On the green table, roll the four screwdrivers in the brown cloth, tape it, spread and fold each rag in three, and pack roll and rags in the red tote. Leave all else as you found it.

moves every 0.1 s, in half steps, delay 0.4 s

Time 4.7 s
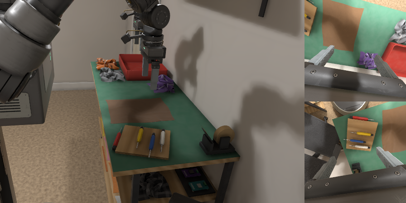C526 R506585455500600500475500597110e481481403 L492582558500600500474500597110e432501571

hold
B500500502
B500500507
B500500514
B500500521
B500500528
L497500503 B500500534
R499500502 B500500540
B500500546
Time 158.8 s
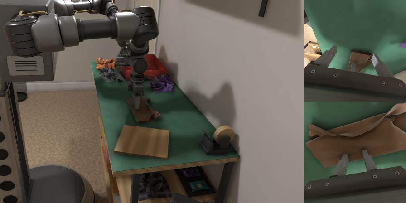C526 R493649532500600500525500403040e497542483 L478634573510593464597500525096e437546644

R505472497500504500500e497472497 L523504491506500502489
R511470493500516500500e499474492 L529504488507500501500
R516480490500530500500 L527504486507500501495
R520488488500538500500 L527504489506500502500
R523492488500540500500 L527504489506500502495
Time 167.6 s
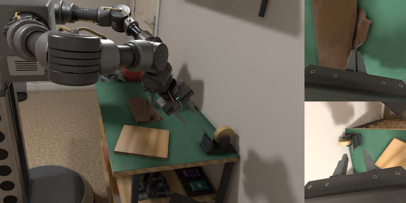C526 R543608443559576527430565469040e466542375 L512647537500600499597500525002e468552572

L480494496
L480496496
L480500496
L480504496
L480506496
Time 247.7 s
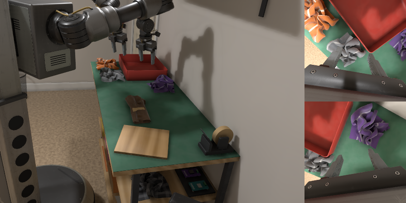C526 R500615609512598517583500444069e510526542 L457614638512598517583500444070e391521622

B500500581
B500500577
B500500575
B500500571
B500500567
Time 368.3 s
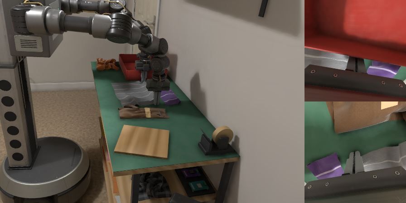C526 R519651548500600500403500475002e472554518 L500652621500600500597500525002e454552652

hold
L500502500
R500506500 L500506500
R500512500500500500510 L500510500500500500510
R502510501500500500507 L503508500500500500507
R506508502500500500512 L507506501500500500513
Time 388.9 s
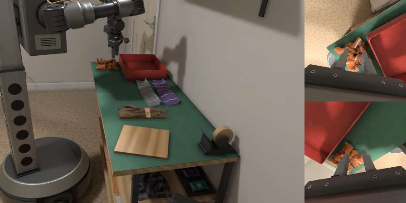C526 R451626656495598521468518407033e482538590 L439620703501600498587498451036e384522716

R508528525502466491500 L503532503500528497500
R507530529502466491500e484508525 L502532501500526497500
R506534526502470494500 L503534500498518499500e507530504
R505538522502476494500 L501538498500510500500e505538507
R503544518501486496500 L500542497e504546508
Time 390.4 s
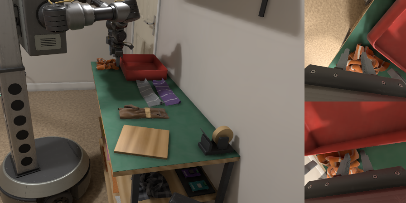C526 R454643667495597522523523405029e475547600 L441640705501600495563496422033e387539719

R500514503 L499526502
R499514502 L499522502
R499512502 L500518500
R500512503 L501512498
R500510503 L500510500
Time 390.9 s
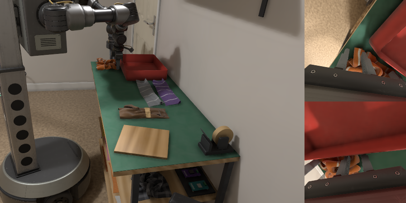C526 R454648669495597522523523405029e474551602 L441648705501600496563497422033e389545718

R500506500 L500506500
hold
hold
hold
hold
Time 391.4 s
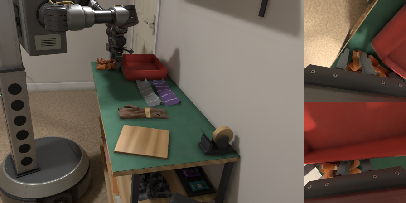C526 R454652669495597522523523405029e473554602 L441653705501600496563497422033e390548718

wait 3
R500502500500498500495 L501502498502500501495
R500502500500498500492 L503502497502500501491
hold
R500500503500500500497 L501502498500500500496
L503502497
R500502503500500500496 L503502497500500500493
L501502496
R500500500500500500496 L501504496500500500497
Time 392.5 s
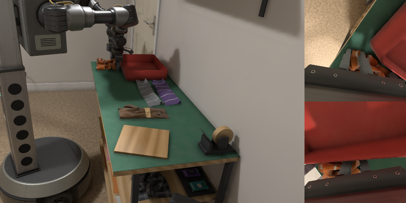C526 R454652669495597522524523405020e473554602 L442652705501600497563497422024e390548717

R500500503 L503504497
R500500503500500500497 L503502497500500500497
R500502503 L504502495
R499502502500502500504 L503504497500500500497
L502504494
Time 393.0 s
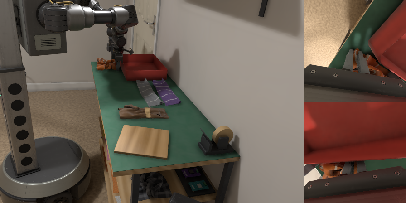C526 R454652670495597522524523405009e473554603 L442652704501600497563497422012e391549717

L501504496500500500503
hold
hold
R502500501500498500495 L501504496500502500495
hold
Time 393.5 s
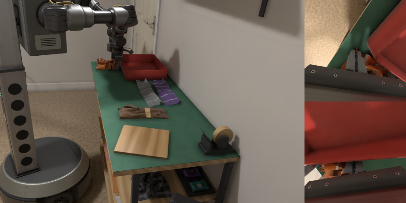C526 R454652670495597522523523405004e473555603 L443652703501600497563497422003e392549716

hold
hold
hold
hold
R497474495 L497476500496504499500
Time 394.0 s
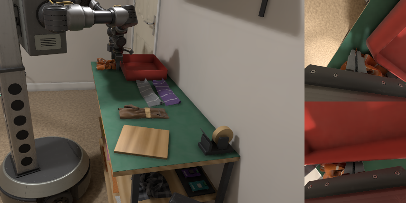C526 R454652670495597522524523405003e473555603 L443652703501600497563497422003e392549716

R495446490500496500500 L493446502494510498500
R496430486501494498500 L487428502493512496500
R496426483500494497500e507440485 L485424496494514495500
R498422477499490492500e504426483 L486420488498514490500
R502420473500486487500 L486416480502512486500
R502418470500486487500 L482414475504512483500e453438515
R500418469499486486500 L482414472504512483500e451436511
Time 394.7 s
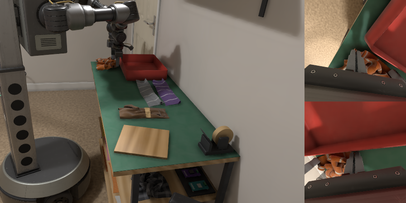C526 R454645669495597522525523406003e474548601 L442645703502600494559494419002e388542719

R503418466500486484500 L483414467504512483500
R504420464500486484500 L487418463504510483500
R508424457502486486500 L490424453504502485500
R511428449503486487500 L495430444506492490500
R517432443505488488500 L497434435506488490500
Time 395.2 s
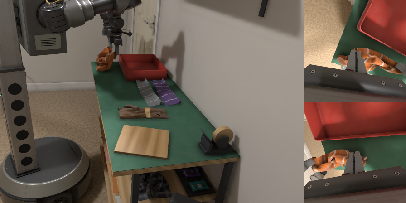C526 R453622662503597523538520410003e475529595 L438621698515599494547488412002e376526724

R516434440503488490500e503440437 L499436433506488490500e514442459
R513434441502488488500 L499436433506488490500e516436450
R513436441503488487500 L497436435506486490500
R518444439505488488500 L501444430505486491500
R526452435502486491500 L511452425504488493500
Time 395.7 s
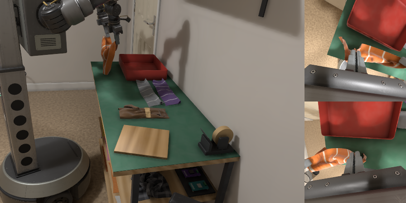C526 R456602650513596526551517416003e476512583 L435601685527596500546487412002e371513720

R531462429502488494500 L517464420504490495500
R535470425503488497500 L521472416503490497500
R537476422503488497500e516500391 L523476414503488497500e546466408
R534478429503490497500 L522478419503488497500e538470412
R520486454501494498500 L513486448e522482443
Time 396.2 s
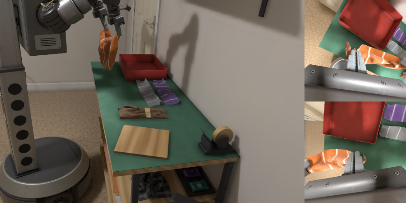C526 R460586633519593532562513423003e477499563 L436585667536593509555487418002e377497705

L504494483
R499500504 L499500504
hold
hold
hold
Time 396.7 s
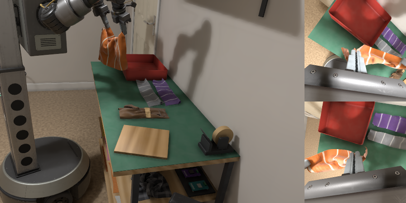C526 R469580615518591536569514429003e481500537 L441579646537592515562488423002e387489684

R500498494 L502500494
R500498497 L501500496
hold
hold
hold
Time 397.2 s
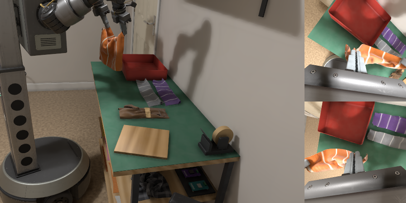C526 R469580615518592535570513429003e481499537 L441579647537592514562487423002e387489684

hold
hold
hold
hold
hold
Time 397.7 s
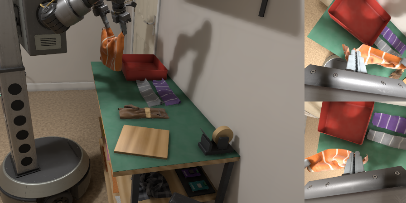C526 R469579615518592535570513429003e481499537 L441579646537592514562487423002e387489684

hold
hold
hold
hold
hold
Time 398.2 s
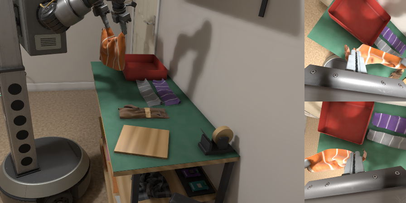C526 R469579615518592535570513429003e481499537 L441579646537592514562487423002e387489684

hold
hold
hold
hold
hold
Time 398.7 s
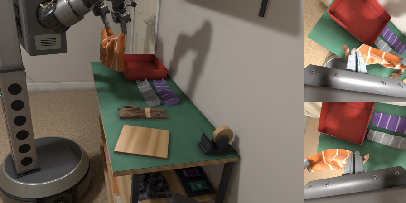C526 R469579615518592535570513429003e481499537 L441579646537592514562487423002e387489684

hold
hold
hold
hold
hold
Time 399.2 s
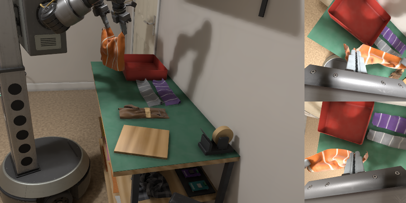C526 R469579615518592535570513429003e481499537 L441579646537592514562487423002e387489684

hold
hold
hold
B500500496
B500500484
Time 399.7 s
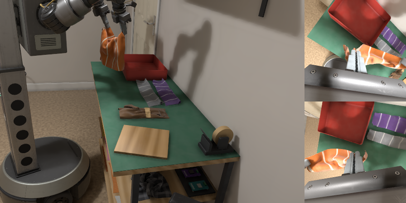C526 R469579615518592535570513429003e481499537 L441579646537592514562487423002e387489684

B500500468
R501500496 B500500454
L502498494 B500500443
R501500496 B500500434
R500500497 B500500429
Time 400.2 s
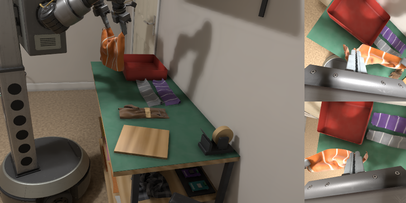C526 R469579613519592535568513428003e480499534 L442579645537592514561487421002e389489683

L500500500 B500500428
B500500433
B500500437
L499500502 B500500447
B500500459
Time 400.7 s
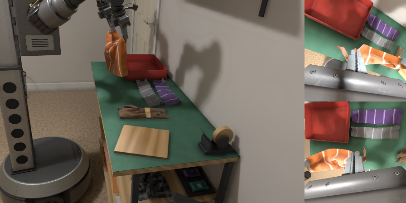C526 R473579589525592531553513417003e466500507 L453579626539592507545487411002e410489672

B500500474
R499498504 L499500504
R500498506
hold
hold
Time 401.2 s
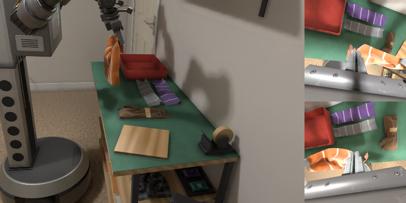C526 R471580559532592524531514406003e447500484 L460579599539592497522488403002e428489657

hold
hold
hold
R500500500
R500502487497502500500 L496502505502500501500
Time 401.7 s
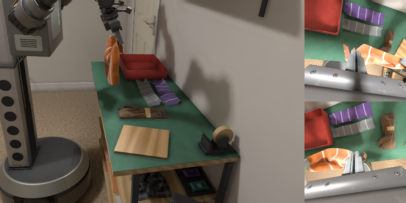C526 R471579558532592523530513405003e445499482 L460579598539592496520487403002e429489656

R500506472496502499500 L492506506504498501500
R500508466494502498500 L491508508507498501500
R501508464494502498500 L489508507507498501500
R502508467493502499500 L491508508506498502500
R502508470493502499500 L492508509504498501500
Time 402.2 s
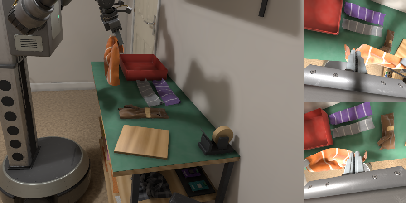C526 R471580557532592522529513405003e445500482 L460580598539592496520488403002e429489656

R501504480 L495504506
hold
R498500499
L500500500
hold
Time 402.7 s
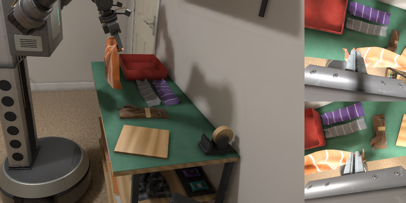C526 R471582548534592517528507404003e443501477 L458582600538592502522493403002e429489653

hold
R500500503 L499500502
R500500506 L500502503
hold
hold
